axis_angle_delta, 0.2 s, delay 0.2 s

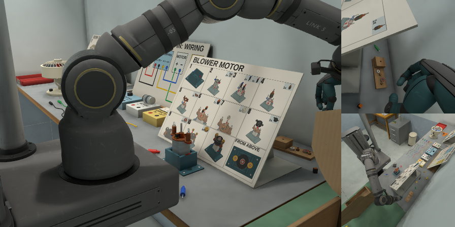R 599 -124 169, -1 0 -100, 66 75 -1, 9, tips 14 24 91, 15 55 92, 6 37 62. Base. Camera -152 -526 411, 55 77 -30, 81 -58 -1

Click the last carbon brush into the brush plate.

position: 0.3 -0.1 -9.3; rotation: 0.81 -0.59 0.00 0.5; gripper: 0.9; thumb: 0.0 0.0 0.0; index: 0.0 0.0 0.0; middle: 0.0 0.0 0.0
base: 0.0 0.0 0.0
